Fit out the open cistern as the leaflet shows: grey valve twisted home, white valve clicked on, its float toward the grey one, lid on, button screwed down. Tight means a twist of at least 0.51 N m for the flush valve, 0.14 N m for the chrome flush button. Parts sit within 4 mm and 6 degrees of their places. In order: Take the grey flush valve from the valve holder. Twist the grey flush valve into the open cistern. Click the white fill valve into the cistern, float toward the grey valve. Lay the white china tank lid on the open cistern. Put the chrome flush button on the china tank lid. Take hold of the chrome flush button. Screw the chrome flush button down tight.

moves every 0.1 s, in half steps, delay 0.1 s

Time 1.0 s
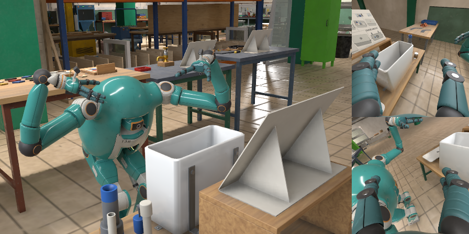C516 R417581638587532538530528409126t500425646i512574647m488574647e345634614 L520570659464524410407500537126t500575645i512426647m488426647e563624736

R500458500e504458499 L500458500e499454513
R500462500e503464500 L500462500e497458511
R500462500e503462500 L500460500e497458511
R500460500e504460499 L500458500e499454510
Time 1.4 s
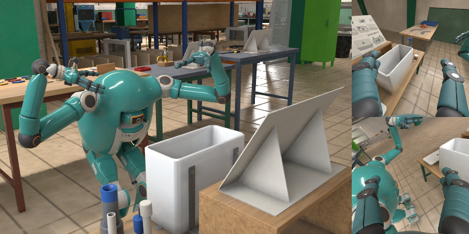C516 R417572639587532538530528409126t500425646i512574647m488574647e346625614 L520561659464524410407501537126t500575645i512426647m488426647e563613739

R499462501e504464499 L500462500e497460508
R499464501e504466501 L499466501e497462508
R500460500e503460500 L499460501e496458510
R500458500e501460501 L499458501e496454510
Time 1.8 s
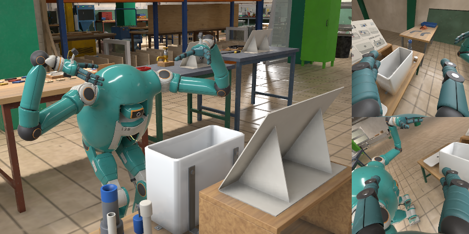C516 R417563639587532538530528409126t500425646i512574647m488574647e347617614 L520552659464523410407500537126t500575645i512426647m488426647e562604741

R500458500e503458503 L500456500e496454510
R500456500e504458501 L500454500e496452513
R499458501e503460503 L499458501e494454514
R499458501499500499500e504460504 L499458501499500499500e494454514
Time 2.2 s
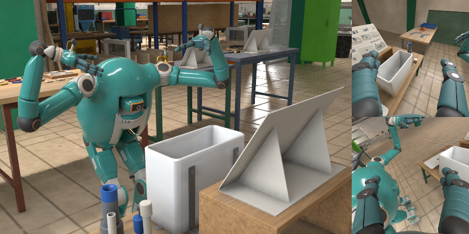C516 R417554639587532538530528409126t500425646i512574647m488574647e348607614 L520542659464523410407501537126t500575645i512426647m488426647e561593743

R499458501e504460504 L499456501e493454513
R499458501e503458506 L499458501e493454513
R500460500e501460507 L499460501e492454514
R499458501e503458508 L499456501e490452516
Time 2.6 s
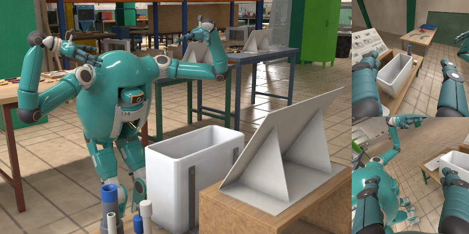C516 R417544639587531538530527409126t500425646i512574647m488574647e349598615 L519533659464523410407501537126t500575645i512426647m488426647e560583746

R499458501e504458510 L499456501e489452517
R500460500e503460511 L500460500e486452520
R500462500e503460514 L500462500e485454521
R501466499e503464517 L501468499e482458521
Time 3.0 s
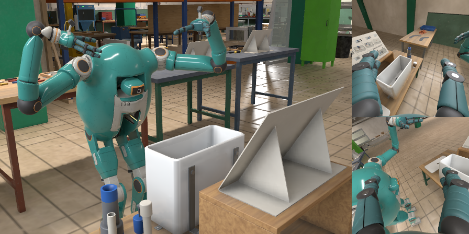C516 R416534639587531538530527409126t500425646i512574647m488574647e350587618 L519522660464523409407502537126t500575645i512426647m488426647e557570751

R503474497e502470521 L501476496501500501500e479462524
R504482496501502501500e500478520 L503484494e482470521
R503494494e500488511 L506498494501500501500e489484514
R504502493503500503500e500498503 L506510494503500503500e497498506
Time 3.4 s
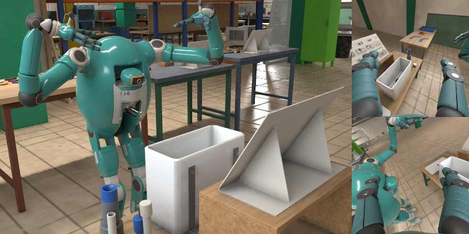C516 R417529639587531538530528409126t500425646i512574647m488574647e350583621 L520517659464523410407501537126t500575645i512426647m488426647e553564755

R503500497e501498499 L503502497501500501500
hold
R497496503
hold
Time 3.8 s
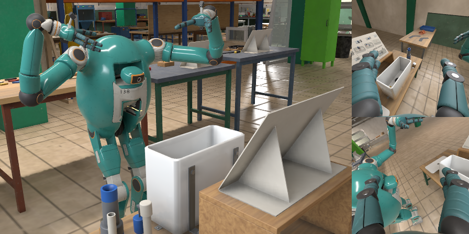C516 R418529638587532539530529409126t500425646i512574647m488574647e350583622 L521519658463524410407499538126t500575645i512426647m488426647e553564756

B501500500
B507497501
B516493502
B526489504
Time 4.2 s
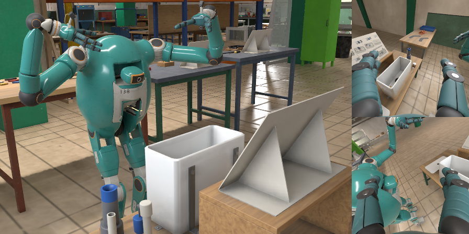C516 R418529638587532538530529409126t500425646i512574647m488574647e350583621 L521519658464524410407499537126t500575645i512426647m488426647e553564755

R501502490500500500500 B536486505
B544483506
B550480507
B556478508
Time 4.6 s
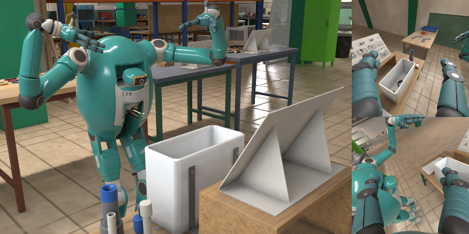C516 R424529622586532539531529409126t500425646i512574647m488574647e357583605 L526519644465524409407500536126t500575645i512426647m488426647e557564741

B559477508
B561475508
B561475508
B559477508
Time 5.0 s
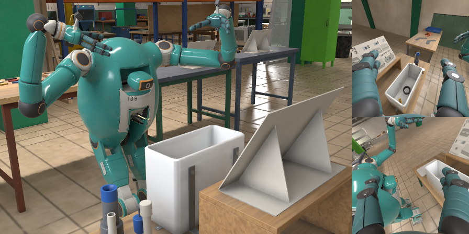C516 R436529592585532542533529410126t500425646i512574647m488574647e371583569 L538519616467524408406499533126t500575645i512426647m488426647e567564712

B556478508
B551480507
B545482507
B536485505
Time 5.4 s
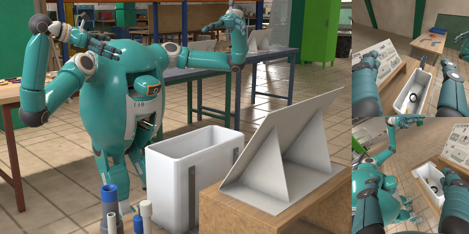C516 R446529570584532544535529411126t500425646i512574647m488574647e380582549 L548519597469524408405499531126t500575645i512426647m488426647e574564696

B528488504
B519492503
L498498504 B509497501
hold
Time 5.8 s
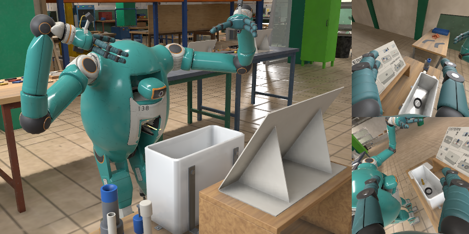C516 R452529556583532545536529412126t500425646i512574647m488574647e386582535 L553519584471524407405499530126t500575645i512426647m488426647e578564684

hold
R498498504
hold
hold
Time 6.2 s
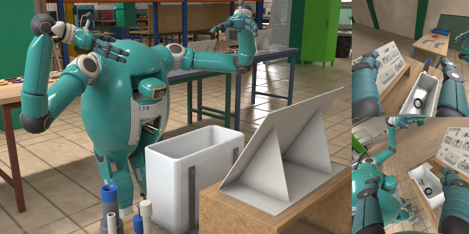C516 R452529557584532545536529411126t500425646i512574647m488574647e386582535 L553518585471524407405500530126t500575645i512426647m488426647e578564684

hold
hold
hold
hold
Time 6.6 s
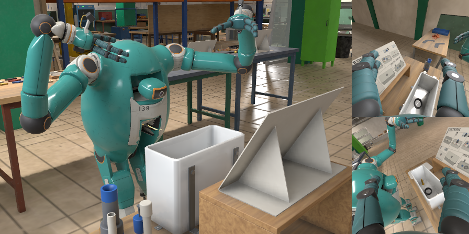C516 R452529556584532545536529411126t500425646i512574647m488574647e386582535 L553519584471524407405500530126t500575645i512426647m488426647e578564684

hold
E488504
E464511
E437519
E424523
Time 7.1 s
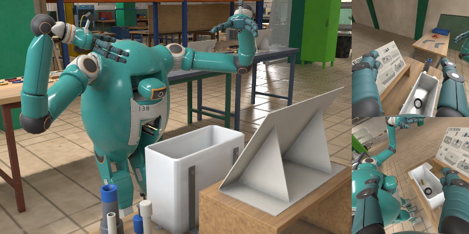C516 R452529556584532545536529411126t500425646i512574647m488574647e386582535 L553518584471524407405500530126t500575645i512426647m488426647e578564684

E434521
hold
hold
hold
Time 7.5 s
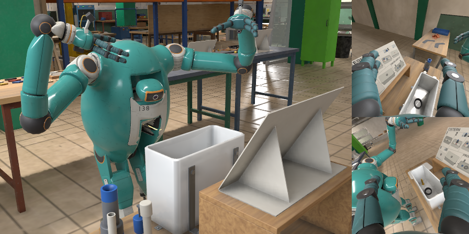C516 R452529556584532545536529411126t500425646i512574647m488574647e386582535 L553518584471524407405500530126t500575645i512426647m488426647e578564684

hold
hold
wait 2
R499518481t500507500i500494500m500494500
R499540461t500512500i500488500m500488500
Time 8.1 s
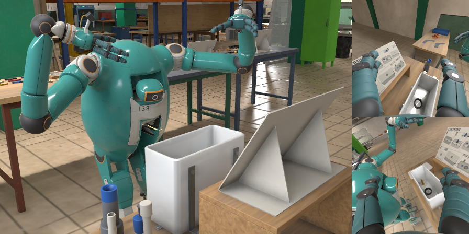C516 R452530556584532545536528411126t500425646i512573647m488573647e386582535 L553518584471524407405500530126t500575645i512426647m488426647e578564684

R500556443499500502500t500511500i500489500m500489500e484534521
R498564433496500507500t500509499i500490499m500490499e461518522
R497568430489500519500t500507500i500490500m500490500e441484516
R498570428484500530500t500506500i500489500m500489500e429448509
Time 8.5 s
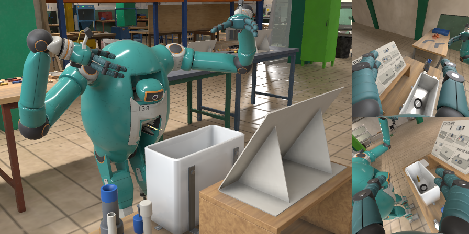C516 R452543543582536544535528411102t500440646i512558647m488558647e383589539 L553519584471524407405500530126t500575645i512426647m488426647e578564684

R500568429479500534500t500506500i500488500m500488500e432422504
R501570428477500538500t500506500i500490500m500490500e451414498
R502568426475500541500t500507500i500496500m500496500e474414493
R504566427474502543500t500508500i500497500m500497500e492414489
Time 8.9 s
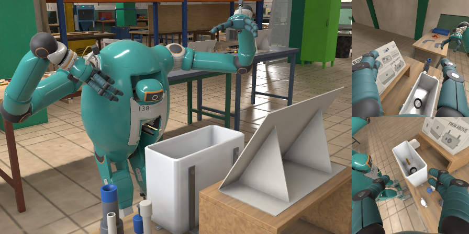C516 R451559527568563537530523407082t500447646i512546647m488546647e370574540 L553519584471524407405499530126t500575645i512426647m488426647e578564684

R503566429474502543500t500499500i500497500m500497500e508424486
R500568429473500545500t500512500i500486499m500486499e527444480
R501570428473500545500t500503500i500499500m500499500e540456477
R503570429474500543500i500501500m500501500e544466478
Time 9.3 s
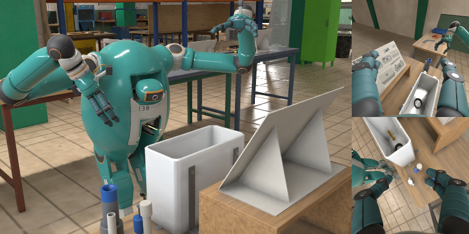C516 R451575511542588523524514404065t500455646i512538646m488538646e372559536 L553519584471524407405499530126t500575645i512426647m488426647e578564684

R504572431475500541500t500499499i500506500m500506500e548482479
R503574436477500538500e553500479
R504578447482500533500e546504482
R506574460483500527500e536508488
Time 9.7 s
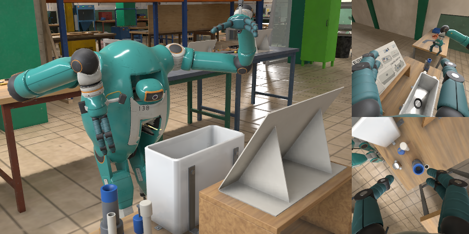C516 R450592496513599508522505403070t500456645i512543647m488543647e382555531 L553518584471524407405500530126t500575645i512426647m488426647e578564684

R505568475488500518500
R503560486492500511500
R502550492
R502536496
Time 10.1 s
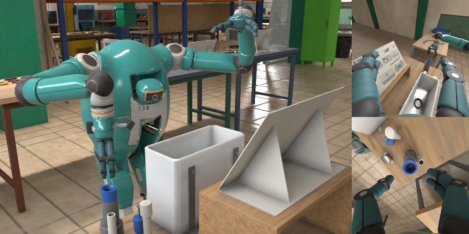C516 R451606490500600501522501402070t500456645i512543646m488543646e388558530 L553518584471524407405500530126t500575645i512426647m488426647e578564684

R501522498
R502510501
hold
hold
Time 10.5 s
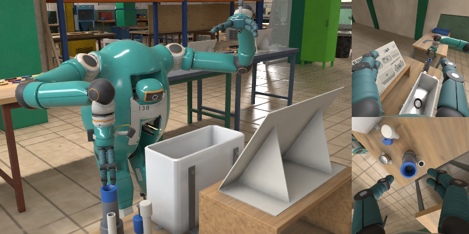C516 R451610490500600500522500402070t500456645i512543646m488543646e388560530 L553518584471524407405500530126t500575645i512426647m488426647e578564684

R500500500
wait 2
R499524506t500505500i500495500m500495500
R497550510
R498562508t500505500i500495500m500495500
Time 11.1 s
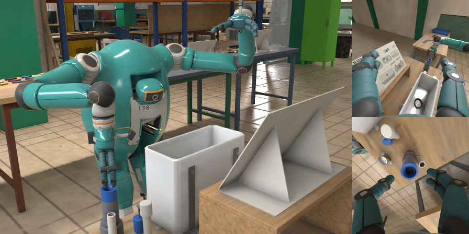C516 R451614491501600500522500402066t500458645i512541646m488541646e387561530 L553518584471524407405500530126t500575645i512426647m488426647e578564684

R499560502502500501500t500505500i500495500m500495500
R500550500t500505500i500495500m500495500
R500538500t500505500i500495500m500495500
R500520500t500505500i500495500m500495500
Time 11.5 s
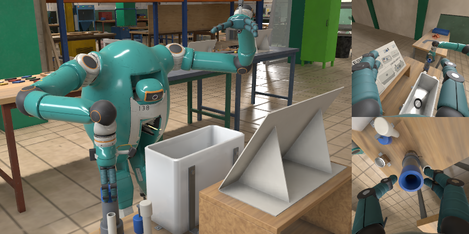C516 R450626492500600501522501402054t500464645i512535647m488535647e387566531 L553518584471524407405500530126t500575645i512426647m488426647e578564684

R500506500t500505500i500495500m500495500
Rt500505500i500495500m500495500
Rt500504500i500495500m500495500
Rt500505500i500495500m500499500
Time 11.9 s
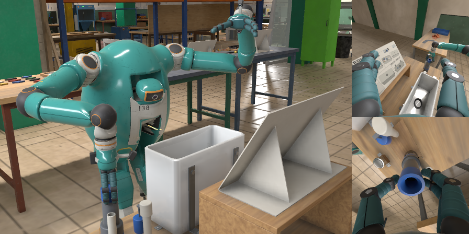C516 R450628492500600501522501402043t500470645i512529647m488530647e387567531 L553518584471524407405500530126t500575645i512426647m488426647e578564684

Rt500506499i500496499m500495499
Rt500520494i500485496m500484496
Rt500533486i500474491m500473491
Rt500536482i500471489m500470489
Rt500535484i500472490m500471490
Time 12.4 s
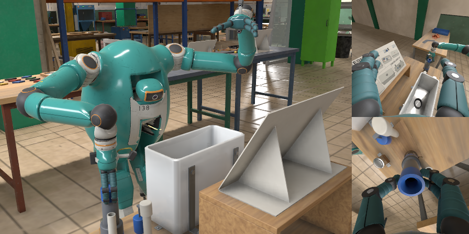C516 R450628492500600501522501402038t500473645i512527646m488529646e387567531 L553518584471524407405500530126t500575645i512426647m488426647e578564684

R500494500t500528488i500477492m500475492 L503500504
R500470500t500529488i500476492m500474492 L518500517
R500438500t500528489i500477493m500476492 L535500531
R500410500t500531487i500474491m500473491 L545500543
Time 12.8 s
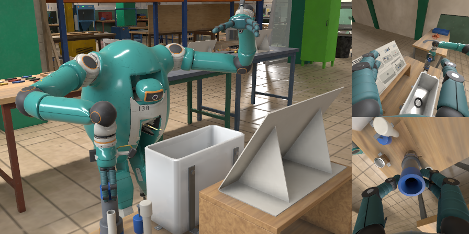C516 R450624492500600501522501402038t500473645i512528646m488529646e387566531 L556518586471524407405500530126t500575645i512426647m488426647e578564685

R502394501t500534484i500471490m500470489 L548502545
R500386500500498500500t500536483i500470489m500469489 L548502542
R500388500500494500500 L548502542
R500390500500494500500e511434497 L547500544
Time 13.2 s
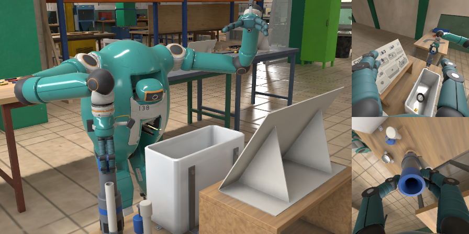C516 R450601491500600501523500403038t500473645i512527646m488529646e387557530 L566519596470523407405499530126t500575645i512426647m488426647e578566692

R502388501500494500500e512420500 L547500544
R499386502500492500500e514422503 L547500544
R499388502500492500500e520426504 L548500542
R503388504500492500500e523428508 L548500542
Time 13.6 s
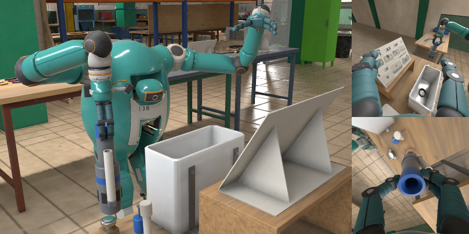C516 R451576491500600500529500404038t500473645i512527646m488529646e390542530 L577518606470523407405499530126t500575645i512426647m488426647e577567698

R508390511500492500500e529430509 L548502542
R521394525500492500500e532432513 L545500543
R532404541500490500500e533434516 L542500539
R546422557499490502500e532438517 L537502532
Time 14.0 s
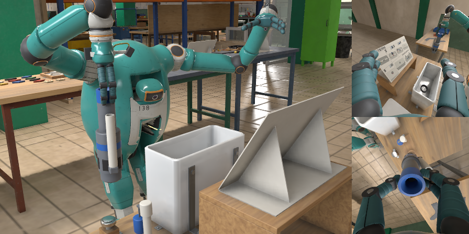C516 R454553495500600501535501406038t500473645i512527646m488529646e396527532 L587518615470523407405500530126t500575645i512426647m488426647e577567702

R555436569499492502500e531442519 L528502524
R562456578500492500500e527446522 L515500515
R564470583501490498500e527450522 L505496507
R566484587501490498500e531458519
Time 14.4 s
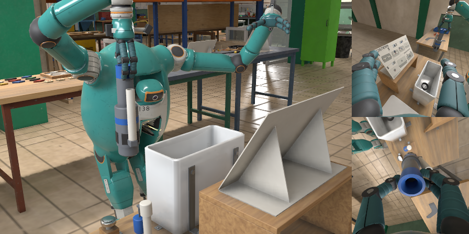C516 R466541511500600500541500409038t500473645i512527646m488529646e402514536 L592518620470523407405499530126t500575645i512426647m488426647e577566704

R569496586500490500500e538470514
R569498586500490500500 L503502499
R569498586500490500500
R569498586501490498500
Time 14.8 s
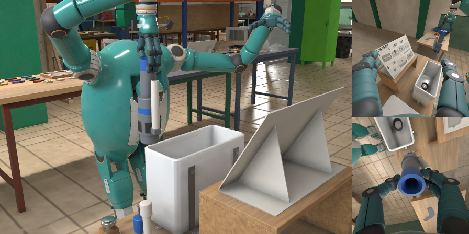C516 R481540530499600500548501412038t500473645i512527646m488529646e410507539 L592519620471524407405499530126t500575645i512426647m488426647e577566704

R568496588501490498500
R566498587501492498500e559480521
R568498588500492500500e565480527
R569502586500490500500e568482530
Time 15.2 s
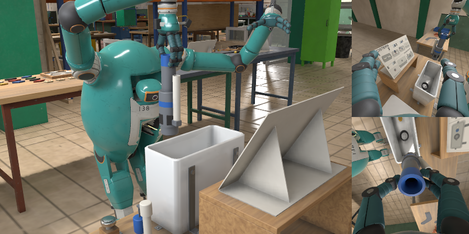C516 R496540549500600500554500416038t500473645i512527646m488529646e423503543 L592519620471524407405499530126t500575645i512426647m488426647e577566704

R569508586503490499500
R565524581501492498500
R560542574500492500500
R549566561500492500500
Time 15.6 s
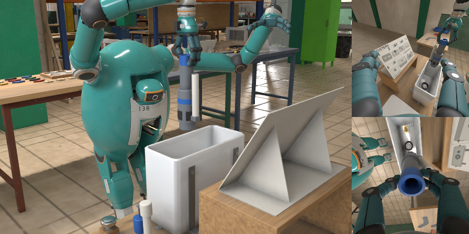C516 R511544567500600501560501420038t500473645i512527646m488529646e438501549 L592519620471524407405499530126t500575645i512426647m488426647e577566704

R538584546501492498500e538524502
R525598530501494498500e526534489
R512604516500494500500e521548479
R505610507500494500500e516552475
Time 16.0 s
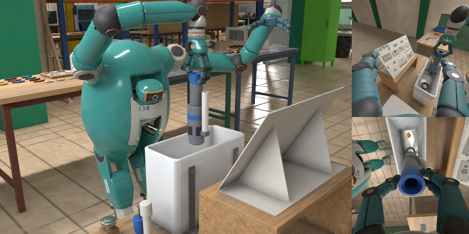C516 R518564577499600501564501423038t500473645i512527646m488529646e448507550 L592519620471524407405499530126t500575645i512426647m488426647e577566704

R502604501501496498500e510546478
R498610499e512550479
R500604500e512546486
R500602500e516546488
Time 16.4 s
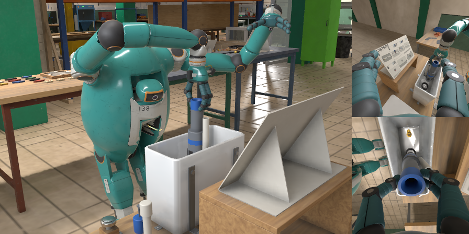C516 R518588577499600501566501425038t500473645i512527646m488529646e451518545 L592519620471523407405500530126t500575645i512426647m488426647e577566704

R500592500e515544490
R501582498e513540493
R501566498498500499500
R500550500
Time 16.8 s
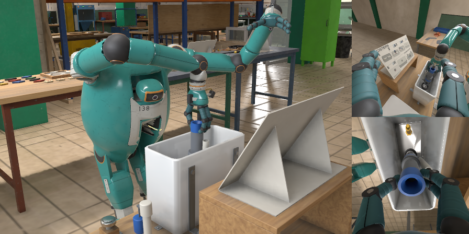C516 R519608577499600501566501425038t500473645i512527646m488529646e455528543 L592518620471523407405500530126t500575645i512426647m488426647e577566704

R499540502 L500502500
R500520500
R498508499
R500500500
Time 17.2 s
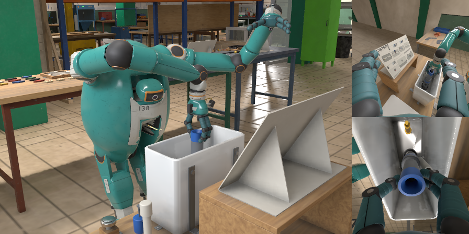C516 R518615577500600501566501425038t500473645i512527646m488529646e456533543 L592519620471524407405499530126t500575645i512426647m488426647e577566704

hold
hold
R498506504
R499516506498504499500
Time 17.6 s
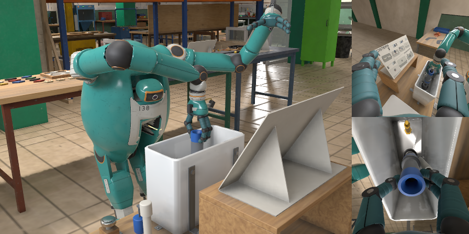C516 R518616578500600501566501425038t500473645i512527646m488529646e456533543 L592519620471524407405499530126t500575645i512426647m488426647e577566704

R499522506
R500520504498504499500
R499522502
R500522500
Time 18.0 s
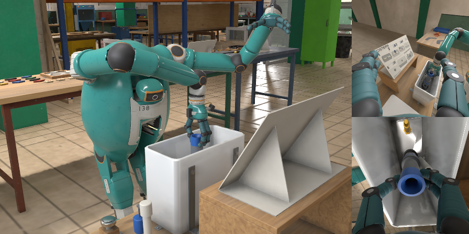C516 R518621579500600500564500423038t500473645i512527646m488529646e457535543 L592519620471524407405499530126t500575645i512426647m488426647e577566704

R501522498
R500520500
R500518500
R500514500
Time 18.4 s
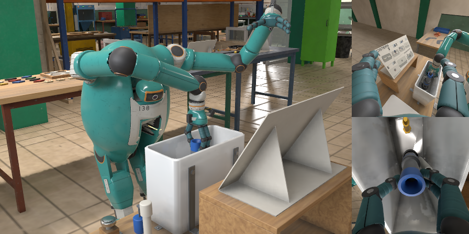C516 R518626579500600500564500423038t500473645i512527646m488529646e458538543 L592519620471524407405499530126t500575645i512426647m488426647e577566704

R500508500
hold
hold
hold
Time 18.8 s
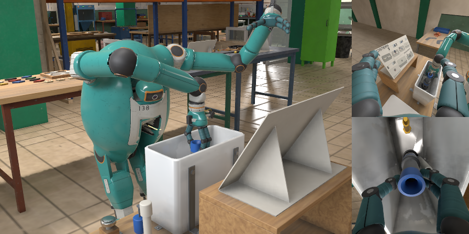C516 R518627579500600500564500423038t500473645i512527646m488528646e459539543 L592519620471524407405499530126t500575645i512426647m488426647e577566704

R501506498500522500500
R501506498500546500500
R501506498500570500500
R501506498501588498500e504492505
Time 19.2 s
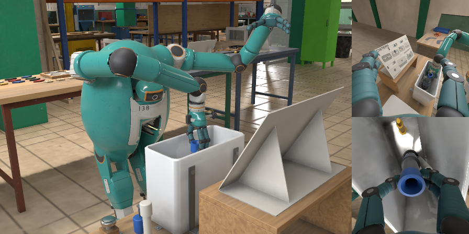C516 R518627579500600500544500410038t500473645i512527646m488528646e459539543 L592519620471524407405499530126t500575645i512426647m488426647e577566704

R501506498501594498500
R501506498500596500500
R501506498500596500500
R501506498500594500500e506492506
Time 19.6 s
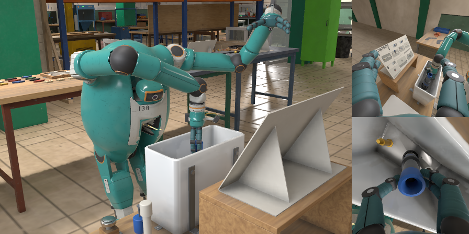C516 R519627579501600500476500403038t500473645i512527646m488529646e459537544 L592519620471524407405499530126t500575645i512426647m488426647e577566704

R501506498500584500500
R501506498500572500500
R500506500500558500500
R499506502503546499500t500535484m500468488
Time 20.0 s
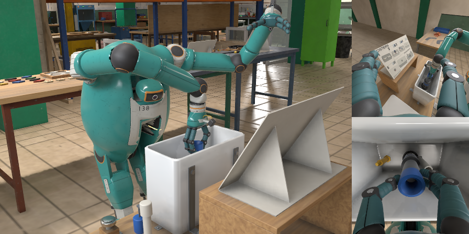C516 R519627578500600500427500432037t500473645i512526646m488529646e460535545 L592519620471524407405499530126t500575645i512426647m488426647e577566704

R499506502503534499500
R499506502500526500500
R499506502500516500500
hold
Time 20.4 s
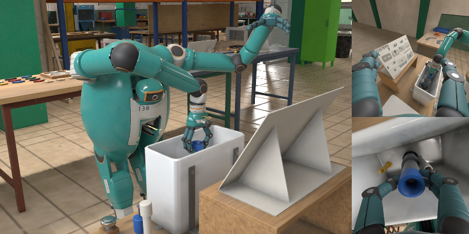C516 R519627578500600500415500448037t500473645i512525646m488529646e460535545 L592519620471524407405499530126t500575645i512426647m488426647e577566704

hold
R499502502500502500500t500527489i500480493m500475492
R500498500t500510497i500493498m500491498
R500496500500502500500t500499500i500501500m500501500
R500492500t500498500i500502500m500502500
